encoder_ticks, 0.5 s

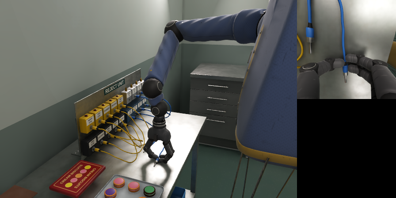R joints 87 33 -124 123 -59 -21 -4, 513 -134 2, -1 3 -100, -100 2 1, 4, tips 0 -17 158, 15 6 159, -15 14 160. Torso joints 860. Base. Camera 148 821 689, 37 -86 -35, -92 -39 -2
3035,2422,635,3452,1380,1809,2004,4,0,-17,158,15,6,159,-15,14,160,860,0,0,2048

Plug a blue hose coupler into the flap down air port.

3073,2430,653,3488,1350,1837,2037,0,0,-12,156,15,3,158,-15,10,159,860,0,0,2048
